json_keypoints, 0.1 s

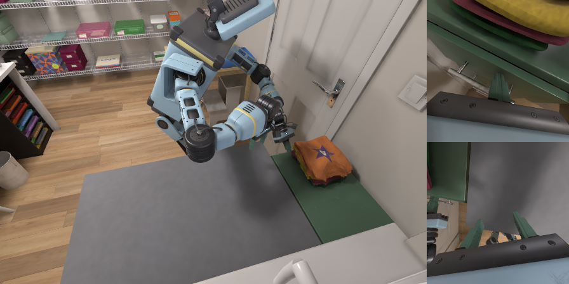R 411 -310 894, -3 -3 -100, -56 -83 4, 65. L 603 -144 713, 53 -51 -68, -69 -72 1, 0. Base. Camera 378 -950 1553, -18 66 -73, 97 26 0
{"right": {"points": [414.7, -306.5, 1013.8, 434.8, -275.2, 892.1, 387.4, -345.2, 895.8]}, "left": {"points": [540.2, -83.0, 794.6, 596.3, -151.6, 713.1, 610.2, -137.2, 712.9]}, "base": [0.0, 0.0, 0.000]}

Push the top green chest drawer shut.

{"right": {"points": [414.6, -306.7, 1013.8, 434.7, -275.4, 892.1, 387.3, -345.4, 895.7]}, "left": {"points": [542.5, -88.8, 794.8, 598.5, -158.0, 713.7, 612.5, -143.4, 713.5]}}
